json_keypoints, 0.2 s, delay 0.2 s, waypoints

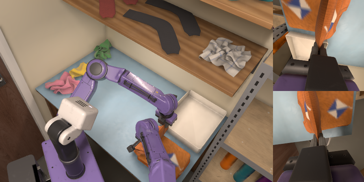R 382 46 184, 14 11 -98, 39 -92 -5, 8. L 526 109 184, 17 5 -98, -39 92 -2, 9. Base. Camera 70 -373 1189, 32 56 -76, 89 -45 4
{"right": {"points": [364.9, 32.4, 301.9, 376.3, 58.7, 184.6, 387.3, 32.7, 183.2]}, "left": {"points": [505.6, 102.7, 302.5, 520.0, 122.2, 184.1, 531.4, 95.6, 184.7]}, "base": [0.0, 0.0, 0.000]}

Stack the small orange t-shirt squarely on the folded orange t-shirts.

{"right": {"points": [375.3, 9.3, 276.9, 388.6, 31.7, 159.1, 398.1, 9.1, 158.4]}, "left": {"points": [517.0, 78.9, 276.3, 532.6, 95.1, 157.7, 542.5, 71.8, 158.5]}, "base": [0.1, 0.0, 0.000]}
